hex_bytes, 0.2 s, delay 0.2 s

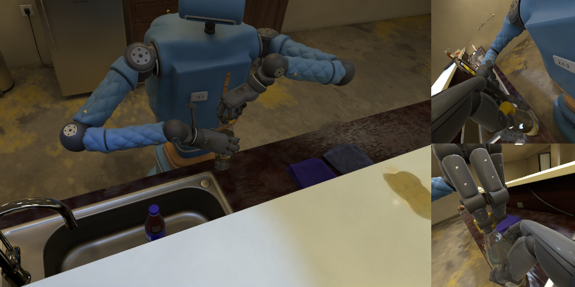R 116 783 800, 41 59 69, 86 0 -51, 56, tips 17 7 124, 26 79 124, 6 81 124, -15 77 121. L 116 687 801, 0 100 1, 94 0 34, 26, tips 23 -25 124, 26 -71 125, 6 -64 124, -14 -43 56. Camera 923, 7 71 70, 100 -10 0

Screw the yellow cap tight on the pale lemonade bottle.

8167FF7BA8008008001CC7FA75B7F380389180180089C8007FD8918008068076FB8008007FF6397BE89D80080377E8008007218038007F6838
